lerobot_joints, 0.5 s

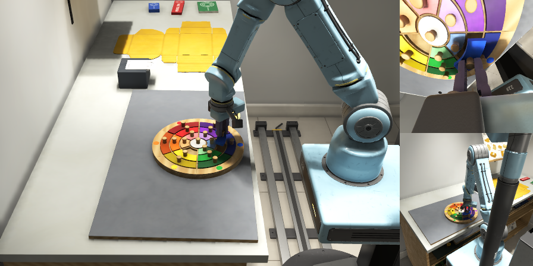R joints 10 30 -11 129 10 25 8, 427 -127 83, 1 0 -100, -76 -65 -1, 13. Torso joints 520. Base. Camera 468 958 859, 2 -81 -58, -100 -2 0
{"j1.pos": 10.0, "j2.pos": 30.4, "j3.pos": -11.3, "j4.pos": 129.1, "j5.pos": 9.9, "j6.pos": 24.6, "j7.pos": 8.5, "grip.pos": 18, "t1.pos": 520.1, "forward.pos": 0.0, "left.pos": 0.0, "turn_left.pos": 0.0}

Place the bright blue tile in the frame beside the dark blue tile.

{"j1.pos": 11.0, "j2.pos": 31.7, "j3.pos": -10.3, "j4.pos": 129.3, "j5.pos": 11.0, "j6.pos": 22.9, "j7.pos": 8.2, "grip.pos": 0, "t1.pos": 520.1, "forward.pos": 0.0, "left.pos": -0.1, "turn_left.pos": 0.0}
